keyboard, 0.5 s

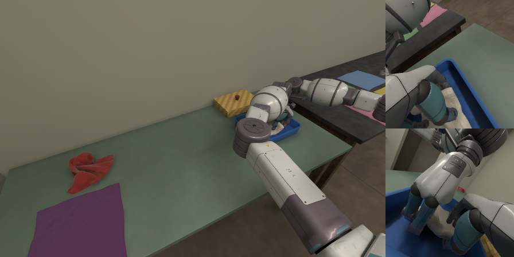R 434 733 927, -31 94 -14, -85 -34 -40, 36, tips 21 30 153, 30 86 155, 6 86 154. L 465 732 836, -31 94 -15, -85 -34 -40, 35, tips 21 -30 153, 30 -86 155, 6 -86 154. Base. Camera 773, -4 65 76, 100 5 0

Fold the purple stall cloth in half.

R> d18 r30 w9 i1 l3 L> d17 r34 w9 i2 l4 x1
